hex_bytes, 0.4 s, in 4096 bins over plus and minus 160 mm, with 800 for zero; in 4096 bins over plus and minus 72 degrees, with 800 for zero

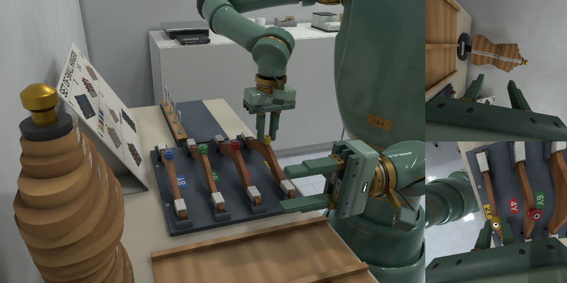R 131 382 718, 1 100 0, -96 1 -27, 20. L 116 298 392, -96 0 -27, 0 -100 0, 52. Base. Camera 487, 0 49 87, 100 0 0

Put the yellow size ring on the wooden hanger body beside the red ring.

801806831800800800E5380080080080080080086B800800800
